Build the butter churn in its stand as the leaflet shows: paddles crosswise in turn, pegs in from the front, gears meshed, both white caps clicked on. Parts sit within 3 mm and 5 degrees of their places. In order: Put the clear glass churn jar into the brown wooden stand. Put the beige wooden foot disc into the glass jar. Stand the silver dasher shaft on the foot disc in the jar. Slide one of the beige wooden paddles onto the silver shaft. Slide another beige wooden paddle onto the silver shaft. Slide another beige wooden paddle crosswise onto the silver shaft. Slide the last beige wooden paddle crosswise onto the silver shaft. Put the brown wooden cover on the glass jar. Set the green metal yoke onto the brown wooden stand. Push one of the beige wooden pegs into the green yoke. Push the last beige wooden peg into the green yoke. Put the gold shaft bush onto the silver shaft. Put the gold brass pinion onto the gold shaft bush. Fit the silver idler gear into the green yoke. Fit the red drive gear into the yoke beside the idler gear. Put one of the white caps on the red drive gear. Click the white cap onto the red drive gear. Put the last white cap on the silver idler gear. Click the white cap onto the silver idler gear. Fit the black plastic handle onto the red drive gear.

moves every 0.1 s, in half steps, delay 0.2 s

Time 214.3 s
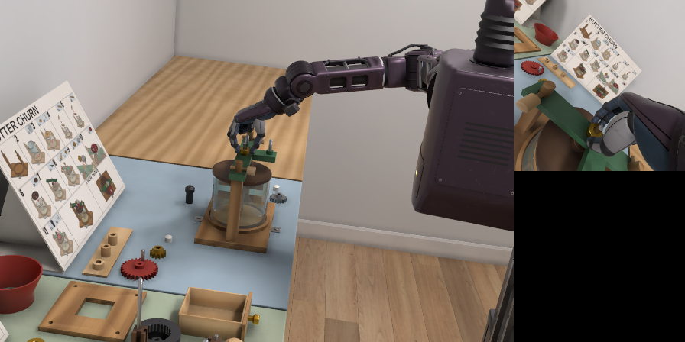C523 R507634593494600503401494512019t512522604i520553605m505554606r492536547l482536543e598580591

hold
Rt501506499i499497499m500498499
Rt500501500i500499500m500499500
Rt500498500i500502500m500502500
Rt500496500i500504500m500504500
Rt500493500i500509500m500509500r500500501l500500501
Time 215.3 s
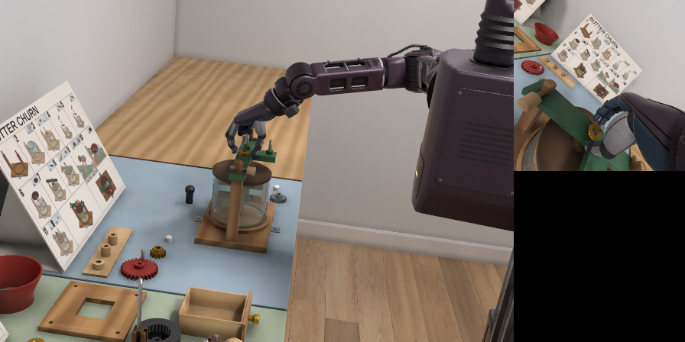C523 R507634593494600503401494512035t512514605i520562606m505563606r492535550l482534545e598580591

Rt500501500
R500494497l500500501
R500484497r500500502l500500501
R496468493r500500501
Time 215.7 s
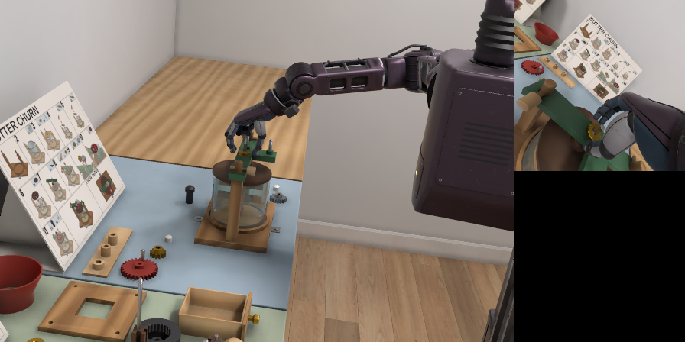C523 R507634593494600503401494512034t513516605i520563606m505562606r492534554l482534548e598579591

R487452484500504500500l500500501
R475442471500508500500l501499502
R461436457499512499500
R450448446499514499500
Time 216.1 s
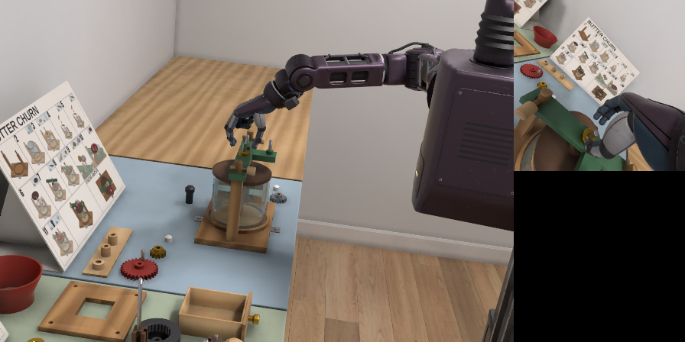C523 R505627591494600504401494513034t513516605i520563606m505562606r492534555l482534549e596579592

R443470439499516499500
R441502437499518499500t500504499i500497499m500497499e422534484
R441534440499518499500t501509498i499495499m500495498r500500499l500500498e425538478
R444560446499518499500t500503500i500498500m500498500r499500500l500500499e430544471
